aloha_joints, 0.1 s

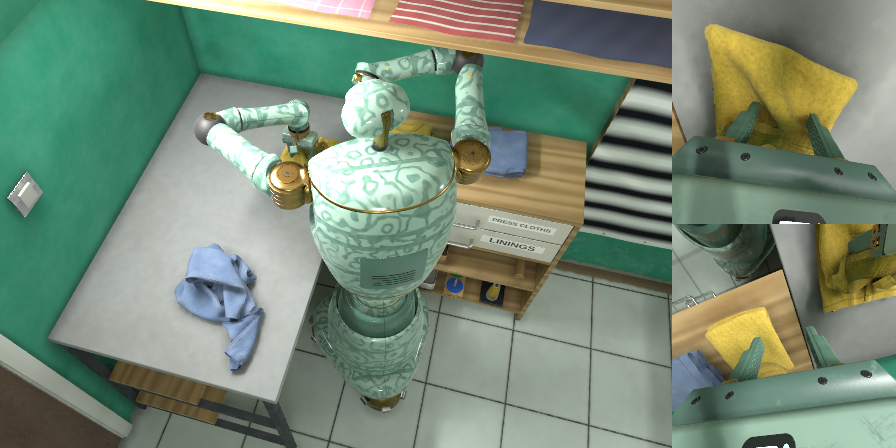R joints 117 18 -98 110 -107 97 -89, 414 -23 171, 1 1 -100, 51 86 1, 59. L joints 103 45 -110 118 108 -87 68, 433 189 34, -1 0 -100, 51 86 -1, 66. Torso joints 257. Base. Camera -790 221 1501, 54 -6 -84, -15 -99 -2
[1.789, 0.789, -1.917, 2.051, 1.881, -1.513, 1.188, 0.60, 2.041, 0.314, -1.718, 1.925, -1.869, 1.701, -1.552, 0.54, 0.257, 0.000, 0.000, 0.000]

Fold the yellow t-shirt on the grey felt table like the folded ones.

[1.785, 0.754, -1.907, 2.002, 1.895, -1.512, 1.172, 0.60, 2.040, 0.314, -1.718, 1.925, -1.869, 1.701, -1.553, 0.54, 0.257, 0.000, 0.000, 0.000]
